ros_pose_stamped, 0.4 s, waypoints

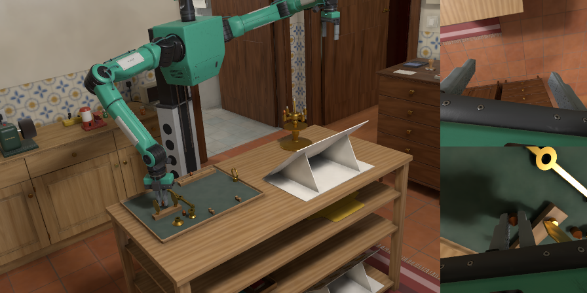R 345 -673 32, 1 0 -100, 91 41 1, 13. L 624 417 484, -1 0 -100, -77 64 1, 110. Base. Camera 1444 -1738 902, -54 74 -40, 83 55 -10
right_pose: {position: {x: 0.3449, y: -0.6734, z: 0.0317}, orientation: {x: 0.543, y: 0.839, z: 0.002, w: 0.003}}
right_gripper: {position: 0.0134}
left_pose: {position: {x: 0.6237, y: 0.4172, z: 0.4836}, orientation: {x: 0.423, y: -0.906, z: -0.003, w: 0.002}}
left_gripper: {position: 0.1100}
base: {forward: 0.0000, left: 0.0000, turn_left: 0.000}

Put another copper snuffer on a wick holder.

right_pose: {position: {x: 0.3456, y: -0.6325, z: 0.1186}, orientation: {x: 0.543, y: 0.840, z: 0.002, w: 0.003}}
right_gripper: {position: 0.0000}
left_pose: {position: {x: 0.6229, y: 0.4173, z: 0.4840}, orientation: {x: 0.423, y: -0.906, z: -0.002, w: 0.002}}
base: {forward: 0.0001, left: 0.0001, turn_left: 0.000}
